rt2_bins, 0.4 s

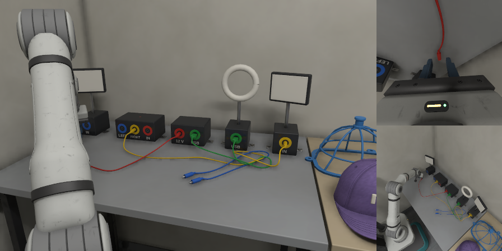R 541 471 50, 28 30 -91, -74 68 -1, 34. Base. Camera -197 -316 417, 87 38 -32, 40 -92 -2

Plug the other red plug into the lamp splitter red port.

0 134 134 109 129 130 128 176 128 128 128
